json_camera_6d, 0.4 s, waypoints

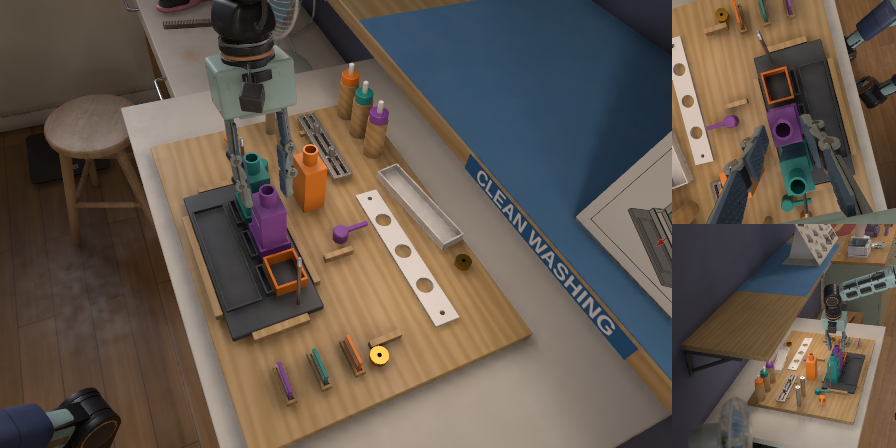R -99 -55 696, 3 79 62, -91 28 -32, 46. Base. Camera 671, 8 -62 -78
{"arm": {"position": [-0.099, -0.055, 0.696], "rotation": [0.420, 0.550, -0.722, -0.907, 0.279, -0.315], "gripper": 0.046}, "base": [0.000, 0.000, 0.000]}

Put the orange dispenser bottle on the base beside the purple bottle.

{"arm": {"position": [-0.097, -0.085, 0.684], "rotation": [0.482, 0.536, -0.693, -0.875, 0.324, -0.359], "gripper": 0.046}, "base": [0.000, 0.000, 0.000]}
